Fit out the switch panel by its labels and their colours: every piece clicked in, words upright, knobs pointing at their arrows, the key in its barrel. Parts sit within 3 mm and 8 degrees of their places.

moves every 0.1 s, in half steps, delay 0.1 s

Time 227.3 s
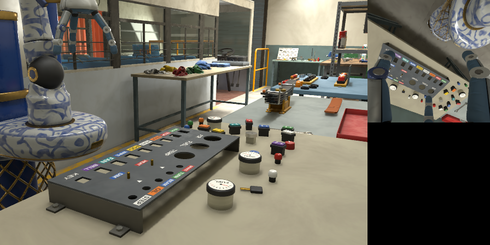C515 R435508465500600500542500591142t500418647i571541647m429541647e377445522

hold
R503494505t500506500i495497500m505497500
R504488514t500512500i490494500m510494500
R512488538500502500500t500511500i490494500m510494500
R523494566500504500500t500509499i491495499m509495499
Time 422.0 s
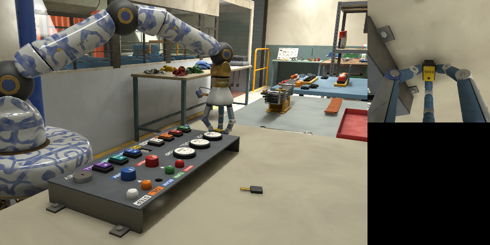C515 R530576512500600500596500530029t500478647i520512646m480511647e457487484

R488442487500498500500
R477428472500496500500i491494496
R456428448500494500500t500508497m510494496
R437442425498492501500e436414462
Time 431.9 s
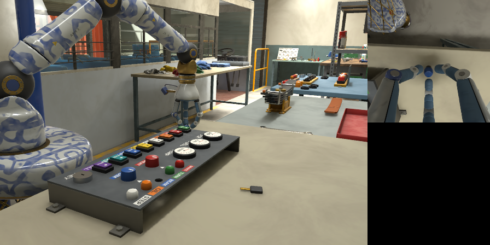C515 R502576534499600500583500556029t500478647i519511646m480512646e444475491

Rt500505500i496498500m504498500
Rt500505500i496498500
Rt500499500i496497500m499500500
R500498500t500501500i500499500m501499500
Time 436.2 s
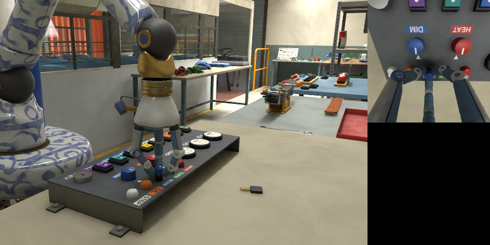C515 R488565403500600500585500552016t500486646i513508646m484510647e431457440

R500504500
R500502500
hold
hold
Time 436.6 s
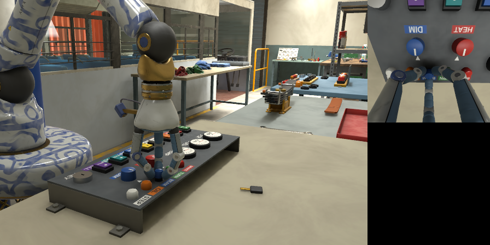C515 R488567403500600500585500552016t500486646i513508646m484510647e432458440

R500502500
R500506500t500504498i496497498m507496496
Rt500501499i499499499m502499499
Rt500499500i500501500m499500500
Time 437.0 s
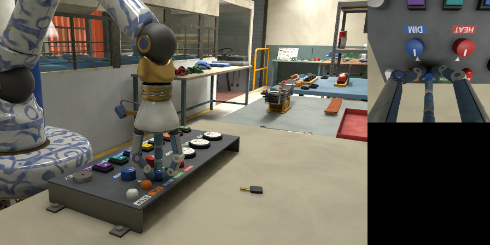C515 R488568403500600500585500552016t500485646i513508646m484510646e432458439

Rt500499500i501501500m499501500
Rt500498500i501501500m498501500
Rt500498500i502501500m498501500
Rt500498500i502501500m498501500
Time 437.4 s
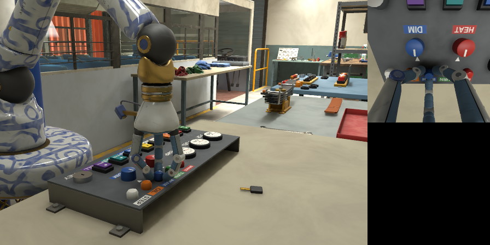C515 R488568403500600500585500552020t500483646i514509646m482511647e432458439

Rt500497500i502501500m499500500
R500498500i502501500m501499500
R500488500t500498500
R500478500t500503500i499499501m502498500
R503478500t500505500i497498500m504497500
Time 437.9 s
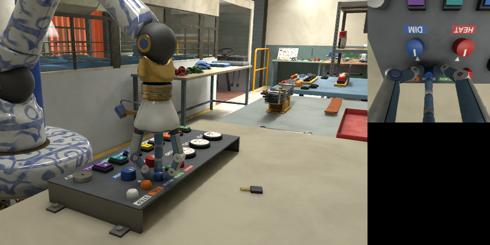C515 R488567403500600500585500552025t500480646i517510646m481511647e432457440

R503482500i496497500m505497500
R503488500t500505500i496497500m505498500
Rt500505500i496498500m505498500
Rt500505500i496498500m505497500
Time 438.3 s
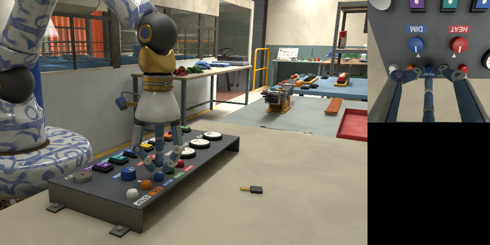C515 R489563403500600500585500552015t500485646i513508647m486508647e430457440

Rt500502499i497498498m503498498
R500502500t500505497i493496496m507496496
R500504500t500501500i499500500m501499500
R500512500t500503499i497498499m504498499
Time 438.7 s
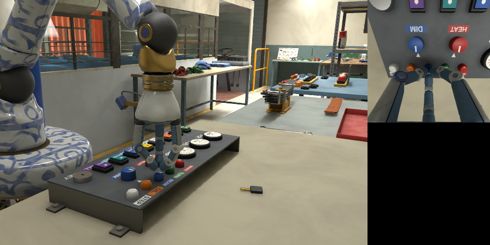C515 R489563403500600500585500552003t500490645i508505645m492505645e430457440

R500522500t500505498i494496497m507496497
R500530500t500507497i492495495m509495495
R500534500t500503499i496498498m505497498
R500534500t500505497i493496496m507496496
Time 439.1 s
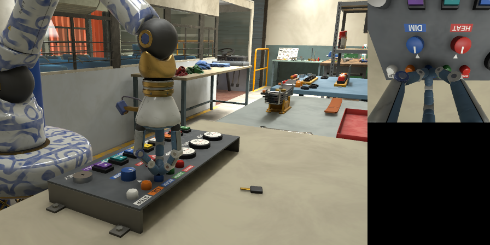C515 R489565403501600499585500552000t500492645i507504644m494504644e432457440

R500534500t500505498m508495496
hold
hold
R503498500
R510468503502502503500m507495497
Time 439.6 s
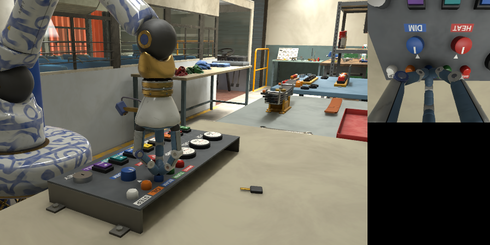C515 R489565403501600499585500552000t500492644i507504644m494504644e432457440

R531456510500516500500t500499500i499500499m501499499
R558464515500536500500t500487501i510506501m490506501
R591484521500560500500t500480501i517510502m482510502
R612496526500578500500t500482501i517510502m483510502
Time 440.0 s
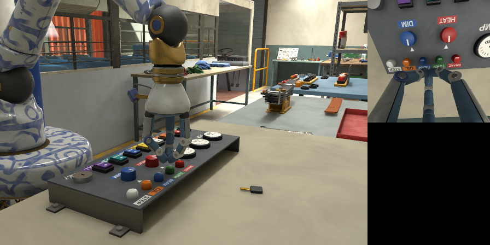C515 R495559405500600500591500541004t500489645i508505644m492505645e433458441

R620498530500588497500
R620500530499592496500i505503501
R617500530499594498500
R611504529499596498500
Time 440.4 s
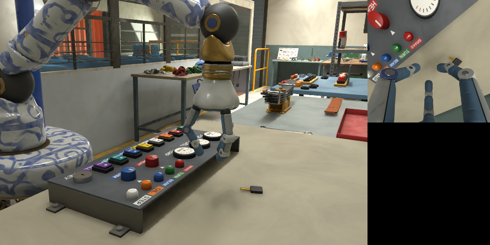C515 R517558410499600500599501488040t500471646i524514646m476514646e450471444

R589516522498594497500
R565532515499590496500
R541554510499576496500
R525570504500558497500
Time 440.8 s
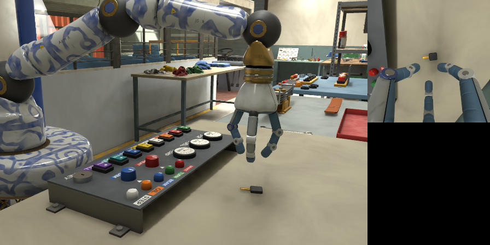C515 R538560415499600500568501427042t500471646i525515647m475514647e464491445

R511564502500536497500
R503546498500516497500
R499524498
R500508500500500500500
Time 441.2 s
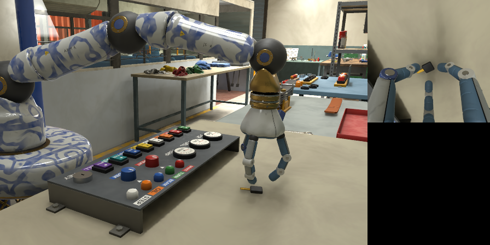C515 R543574416500600500537500407042t500471646i525515647m475514647e468498445

hold
hold
hold
R500506497500502500500
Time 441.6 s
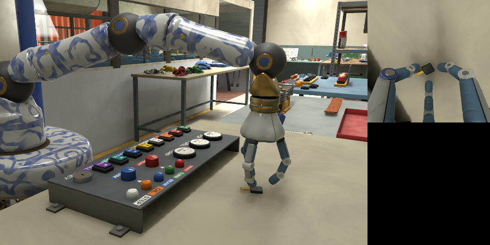C515 R543576416500600500537500407042t500471646i525515647m475514647e468499445

R502512496500504500500
R500518497
R499522498t500502500i497498500m502499500
R500518500t500504500i495497500m504498500
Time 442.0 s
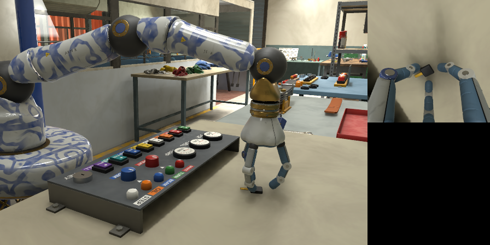C515 R543578416500600500535500406042t500471646i525515647m475514647e468500444

R500512500t500504500i495497500m504498500
Rt500504500i495497500m504497500
Rt500504500m504498500
Rt500499500i499499499m501499499
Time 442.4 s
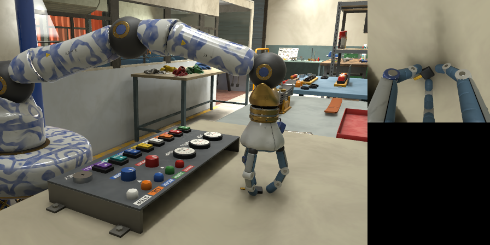C515 R543580416500600500535500406031t500476646i520511647m480512647e469501445

Rt500503499i495497498m505497498
R500500500t500507497i491495496m509495496
R500492500t500509497i490494496m510494496
R500480500i493496497m508493496
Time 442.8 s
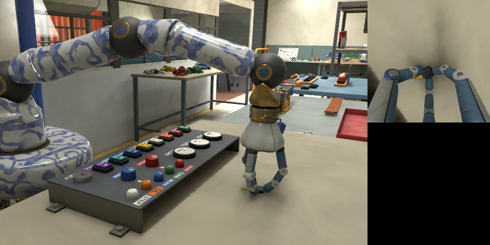C515 R543581416500600500535500406023t500478646i514508645m483511646e469501444

R500466500t500506498i496498498m506493497
R498454501t500504499i498499499m504494498
R497434500503496498500
R496412498508492494500t500505498
